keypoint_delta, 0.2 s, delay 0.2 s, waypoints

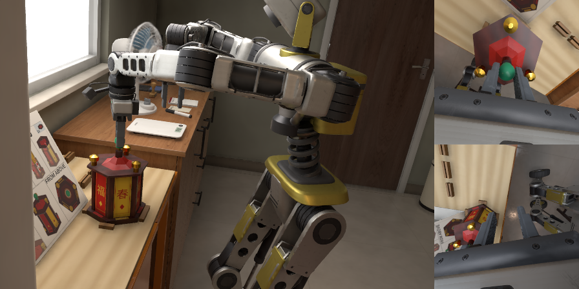R -98 350 1245, 0 100 0, 95 0 31, 38. L -216 416 1057, 0 100 0, -29 0 96, 26. Base. Camera 1373, 4 35 94, 99 -12 0

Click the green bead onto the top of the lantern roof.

R499500499501501502502500501 L500508500507500476493500524 B500500500
